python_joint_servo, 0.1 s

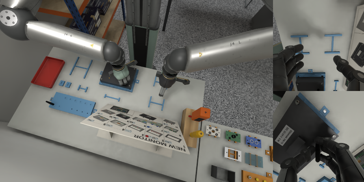R joints 69 11 -111 106 -71 -27 137, 324 -8 84, 0 1 -100, 69 73 0, 12, tips 0 -16 146, 23 1 145, 0 13 147, -23 4 145. L joints 85 47 -125 126 -60 -25 -23, 330 226 129, -1 0 -100, 99 -11 -1, 69, tips 0 44 145, 23 -43 147, 0 -43 147, -23 -43 147. Torso joints 924. Base. Camera 621 170 789, -33 -11 -94, -26 96 -2
right.servo_j([1.200, 0.188, -1.942, 1.844, -1.231, -0.469, 2.398])
right.gripper.move(0.012)
right.move_thumb(0.000, -0.016, 0.146)
right.move_index(0.023, 0.001, 0.145)
right.move_middle(0.000, 0.013, 0.147)
right.move_ring(-0.023, 0.004, 0.145)
left.servo_j([1.477, 0.824, -2.176, 2.208, -1.041, -0.432, -0.393])
left.gripper.move(0.069)
left.move_thumb(0.000, 0.044, 0.145)
left.move_index(0.023, -0.043, 0.147)
left.move_middle(0.000, -0.043, 0.147)
left.move_ring(-0.023, -0.043, 0.147)
torso.move(0.924)
base.move(0.000, 0.000, 0.000)

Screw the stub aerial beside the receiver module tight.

right.servo_j([1.252, 0.163, -2.004, 1.849, -1.178, -0.431, 1.979])
right.gripper.move(0.021)
right.move_thumb(0.000, -0.021, 0.145)
right.move_index(0.023, 0.012, 0.146)
right.move_middle(0.000, 0.018, 0.147)
right.move_ring(-0.023, 0.014, 0.146)
left.servo_j([1.477, 0.825, -2.177, 2.208, -1.040, -0.433, -0.394])
